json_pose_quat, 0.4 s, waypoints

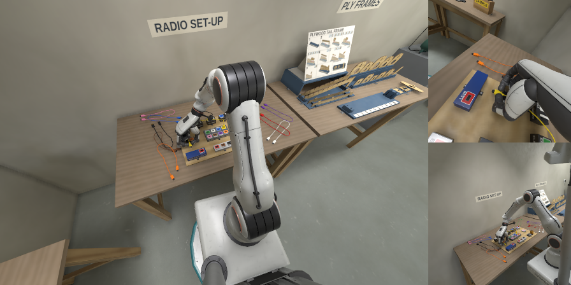R 514 157 22, -23 -3 -97, -10 99 -1, 0, tips 25 51 154, 27 81 156, 9 64 89, -14 61 79, -31 59 72. Base. Camera 12 139 715, 57 -15 -81, -25 -97 0
{"arm": {"position": [0.514, 0.157, 0.022], "rotation": [0.114, 0.050, -0.992, 0.009], "gripper": 0.000, "thumb": [0.025, 0.051, 0.154], "index": [0.027, 0.081, 0.156], "middle": [0.009, 0.064, 0.089], "ring": [-0.014, 0.061, 0.079], "little": [-0.031, 0.059, 0.072]}, "base": [0.000, 0.000, 0.000]}

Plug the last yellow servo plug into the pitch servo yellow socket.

{"arm": {"position": [0.516, 0.157, 0.012], "thumb": [0.026, 0.058, 0.153], "index": [0.027, 0.075, 0.153], "little": [-0.030, 0.059, 0.072]}}
